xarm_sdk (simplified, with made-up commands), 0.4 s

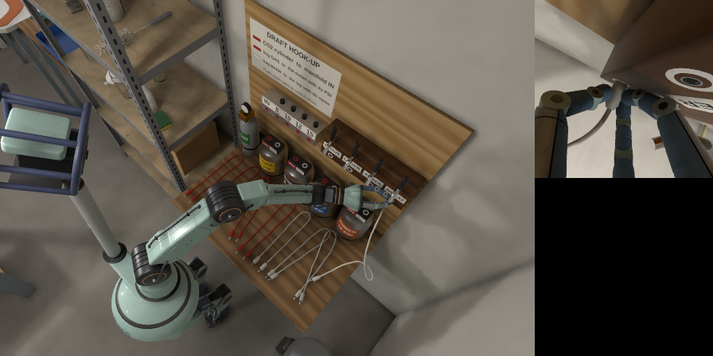R 654 -471 390, 55 -83 9, -1 10 99, 6, tips 0 -23 145, 5 1 146, -5 2 146. Base. Camera 4 -505 1444, 36 33 -87, 68 -74 0
arm.set_servo_cartesian([654.1, -470.7, 390.4, 84.7, 2.7, 33.2])
arm.set_gripper_position(37)
arm.move_thumb(0.0, -23.3, 144.5)
arm.move_index(5.0, 1.4, 146.1)
arm.move_middle(-4.5, 2.0, 146.4)
base.move(0.0, 0.0, 0.0)

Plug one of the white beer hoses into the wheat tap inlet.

arm.set_servo_cartesian([658.4, -470.9, 389.4, 84.6, 2.7, 33.5])
arm.set_gripper_position(151)
arm.move_thumb(0.0, -35.8, 144.2)
arm.move_index(12.1, 9.1, 147.6)
arm.move_middle(-8.3, 5.2, 146.3)
base.move(-0.2, 0.1, 0.0)
